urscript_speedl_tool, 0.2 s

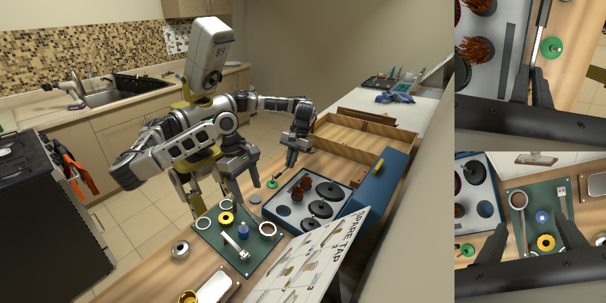R 34 423 440, 25 94 -23, -68 0 -73, 68. L 216 513 674, -20 96 -18, -69 -1 72, 7. Base. Camera 622, -3 55 84, 100 6 0

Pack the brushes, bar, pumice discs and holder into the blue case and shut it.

speedl(in_tool([0.000, 0.000, 0.000, 0.00, 0.00, 0.00]), a=5) # right
rq_move(97) # right
speedl(in_tool([-0.127, -0.134, 0.071, 0.04, 0.02, -0.05]), a=5) # left
rq_move(255) # left
set_base([0.000, 0.000, 0.00])
